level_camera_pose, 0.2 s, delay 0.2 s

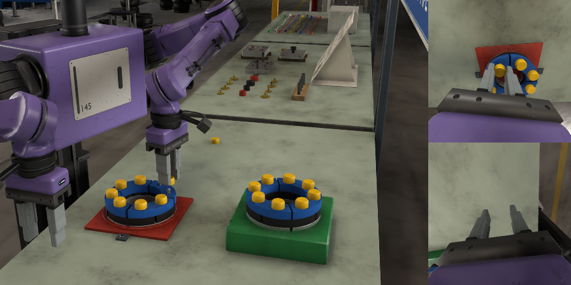R -293 481 803, 0 100 0, -95 0 32, 44. L -102 503 1089, 0 100 1, -50 0 -87, 25. Base. Camera 595, 0 36 93, 100 0 0
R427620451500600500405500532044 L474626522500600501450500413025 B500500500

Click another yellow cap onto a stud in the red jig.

L474627522500600500450500413000
